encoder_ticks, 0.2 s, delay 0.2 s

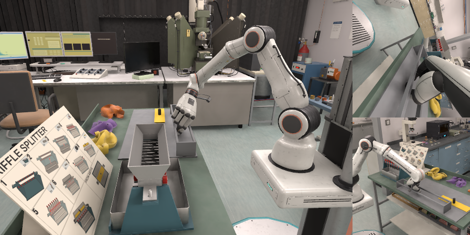R joints 53 30 99 17 92 159, 502 -306 32, 49 1 -87, -2 100 1, 8, tips 22 45 176, 22 87 179, 9 62 94, -14 59 83, -30 58 75. Torso joints 436. Base. Camera 562 785 509, -4 -94 -35, -100 4 1
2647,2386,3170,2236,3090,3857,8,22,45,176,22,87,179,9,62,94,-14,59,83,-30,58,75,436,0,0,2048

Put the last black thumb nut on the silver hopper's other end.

2663,2341,3183,2207,3130,3853,0,22,51,175,23,79,177,9,63,90,-15,61,81,-30,59,73,436,0,0,2048
